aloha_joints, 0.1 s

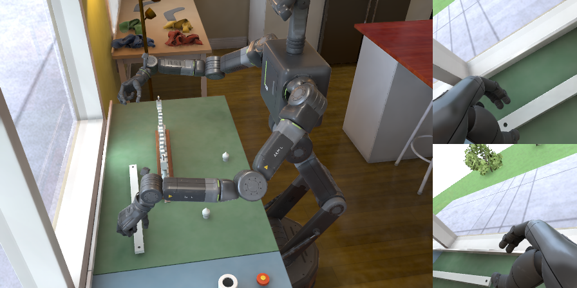R joints 47 39 -25 57 105 -62 5, 614 -276 1035, -3 89 -46, 100 3 -2, 40, tips 15 20 125, 24 75 125, 7 75 125, -10 40 65, -21 39 59. L joints 46 30 -24 60 41 -70 8, 604 333 884, -17 -14 -98, -98 -4 18, 43, tips 15 -18 124, 23 -76 125, 6 -75 125, -10 -40 66, -21 -39 59. Torso joints 376. Base. Camera 475 1252 1893, -12 -80 -59, -99 16 0
[0.797, 0.515, -0.421, 1.044, 0.722, -1.228, 0.147, 0.45, 0.015, -0.018, 0.124, 0.023, -0.076, 0.125, 0.006, -0.075, 0.125, -0.010, -0.040, 0.066, -0.021, -0.039, 0.059, 0.823, 0.680, -0.431, 0.993, 1.828, -1.077, 0.089, 0.42, 0.015, 0.020, 0.125, 0.024, 0.075, 0.125, 0.007, 0.075, 0.125, -0.010, 0.040, 0.065, -0.021, 0.039, 0.059, 0.376, 0.000, 0.000, 0.000]

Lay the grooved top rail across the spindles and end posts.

[0.789, 0.492, -0.449, 1.012, 0.658, -1.181, 0.173, 0.45, 0.015, -0.018, 0.124, 0.023, -0.076, 0.125, 0.006, -0.075, 0.125, -0.010, -0.040, 0.066, -0.021, -0.039, 0.060, 0.992, 0.572, -0.585, 0.901, 1.627, -1.044, 0.151, 0.44, 0.015, 0.018, 0.124, 0.023, 0.076, 0.125, 0.007, 0.076, 0.125, -0.010, 0.040, 0.065, -0.021, 0.039, 0.059, 0.376, 0.000, 0.000, 0.000]
